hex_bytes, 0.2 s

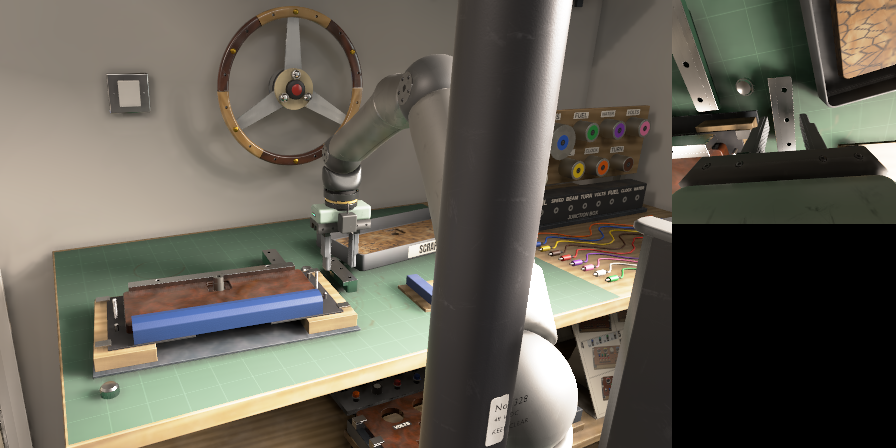R 17 443 1054, 0 100 0, 93 0 37, 44. Base. Camera 1333, 1 32 95, 100 -2 0

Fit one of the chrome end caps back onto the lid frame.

801800851800800800998800800800
